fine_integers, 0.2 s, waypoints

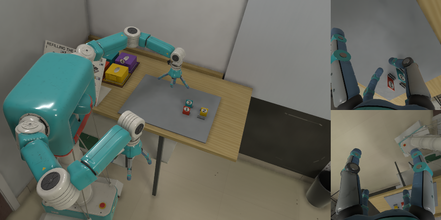R 417 -260 1136, 0 0 -100, -15 99 0, 126, tips 0 -73 124, 73 0 123, 0 73 123, -72 0 123. L 510 472 952, -1 0 -100, 20 98 0, 22, tips 0 18 123, 96 0 109, 0 -18 123, -95 0 110. Base. Camera 556 -852 2023, -4 71 -70, 98 15 9
41702,-25967,113628,2354,-31306,18,12610,0,-7259,12357,7259,0,12314,0,7301,12344,-7230,0,12321,51011,47237,95249,-3083,-31149,33,2209,0,1762,12283,9602,0,10852,0,-1787,12305,-9510,0,10961,0,0,0

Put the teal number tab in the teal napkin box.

41698,-25959,113627,2355,-31305,14,12570,0,-7250,12361,7210,0,12323,0,7248,12357,-7198,0,12335,53150,45628,95193,-83,-31369,-18,2246,0,1787,12298,9526,0,10883,0,-1820,12318,-9608,0,10868,-11,0,-1
